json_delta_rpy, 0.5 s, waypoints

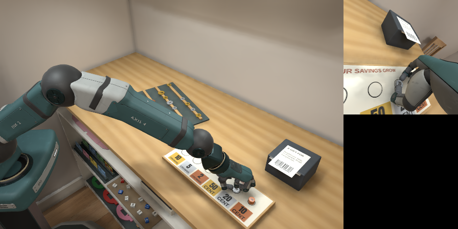R 763 -58 15, 0 0 -100, 99 -10 0, 7, tips 18 31 107, 18 62 108, 7 45 62. Camera 605 -563 694, -3 80 -60, 100 0 -6

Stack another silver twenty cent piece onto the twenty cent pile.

{"arm": {"position": {"x": 0.4, "y": 0.0, "z": -1.1}, "rotation": {"roll": 0.1, "pitch": 0.0, "yaw": 0.1}, "grip": 0.12, "thumb": {"thumb_x": 0.1, "thumb_y": -2.1, "thumb_z": -0.1}, "index": {"index_x": -0.1, "index_y": 3.0, "index_z": -0.1}, "middle": {"middle_x": 0.0, "middle_y": 0.0, "middle_z": 1.0}}}
